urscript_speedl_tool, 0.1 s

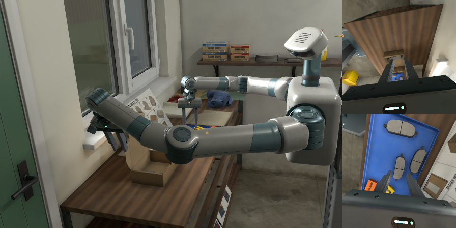R 73 740 1802, 0 100 0, -99 0 16, 54. L -236 576 1214, 14 91 40, -94 0 33, 35. Base. Camera 821, -2 34 94, 100 6 0

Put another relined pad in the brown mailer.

speedl(in_tool([0.012, -0.002, 0.044, 0.00, 0.00, 0.00]), a=5) # right
rq_move(148) # right
speedl(in_tool([0.000, 0.000, 0.000, 0.00, 0.00, 0.00]), a=5) # left
rq_move(186) # left
set_base([0.000, 0.000, 0.00])
